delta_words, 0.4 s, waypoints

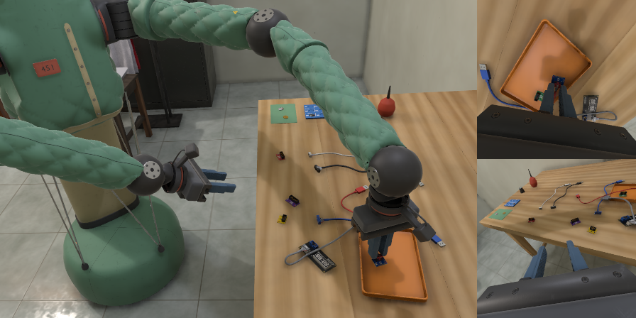R -82 627 729, 77 50 40, 46 1 -89, 40. L 230 662 531, 0 100 0, -97 0 -26, 11. Camera 711, -5 61 79, 100 8 0

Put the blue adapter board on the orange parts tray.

R up 1 away 1 tipaway 0 L right 1 down 22 near 1 tipaway 0 close 11
